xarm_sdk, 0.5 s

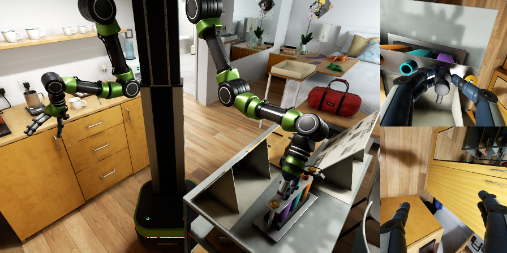R 302 -481 198, 45 -45 -77, 74 -29 61, 126, tips 0 -75 146, 12 74 147, -12 74 147. L 615 479 161, -2 2 -100, 72 -70 -2, 22, tips 0 21 144, 12 -19 146, -12 -19 146. Base. Camera 1130 156 744, -85 1 -53, 1 100 0
right.set_servo_cartesian([301.9, -481.3, 197.9, 141.7, 11.5, 59.3])
right.set_gripper_position(850)
right.move_thumb(0.0, -74.9, 145.6)
right.move_index(11.5, 73.7, 146.7)
right.move_middle(-11.5, 73.7, 146.7)
left.set_servo_cartesian([614.9, 479.5, 160.8, -178.6, 0.1, 45.8])
left.set_gripper_position(149)
left.move_thumb(0.0, 20.5, 143.7)
left.move_index(11.5, -18.7, 145.9)
left.move_middle(-11.5, -18.5, 145.8)
base.move(0.0, 0.0, 0.0)

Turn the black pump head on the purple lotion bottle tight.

right.move_index(11.5, 73.6, 146.8)
right.move_middle(-11.5, 73.6, 146.8)
left.set_servo_cartesian([616.0, 478.1, 161.4, -179.6, 0.3, 28.8])
left.set_gripper_position(217)
left.move_thumb(0.0, 25.6, 144.1)
left.move_index(11.5, -23.5, 146.2)
left.move_middle(-11.5, -22.5, 146.0)
